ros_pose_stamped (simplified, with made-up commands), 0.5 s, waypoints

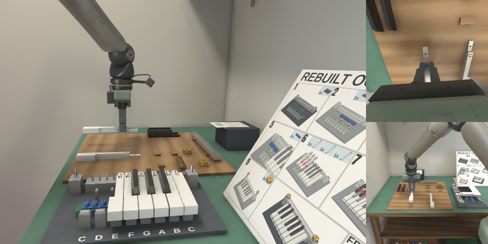R 488 -341 67, 0 0 -100, -100 -2 0, 13. Base. Camera -345 -347 262, 95 -22 -21, -21 -98 4
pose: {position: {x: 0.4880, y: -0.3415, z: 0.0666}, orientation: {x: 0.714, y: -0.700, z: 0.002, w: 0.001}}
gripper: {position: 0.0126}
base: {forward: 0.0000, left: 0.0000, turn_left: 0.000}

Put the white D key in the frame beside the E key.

pose: {position: {x: 0.3575, y: -0.3307, z: 0.0874}, orientation: {x: 0.881, y: -0.474, z: 0.002, w: 0.000}}
gripper: {position: 0.0000}
